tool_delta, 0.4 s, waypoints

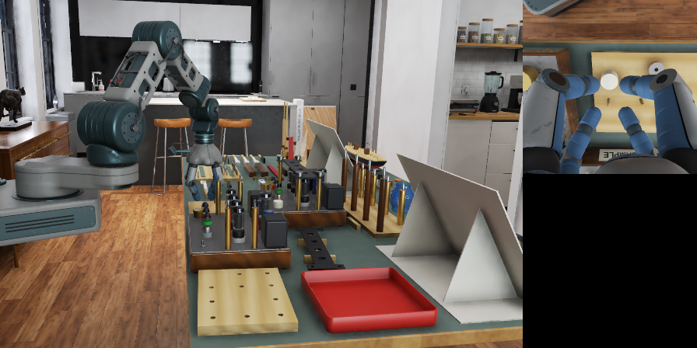R -170 374 1439, -1 100 -1, 58 1 82, 41, tips 0 -30 158, 30 0 158, 0 30 157, -29 0 157. Base. Camera 470, 0 21 98, 100 -2 0

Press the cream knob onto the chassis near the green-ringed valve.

R499499519499500500501t500500499i500500499m500500500r500500500 B500500500
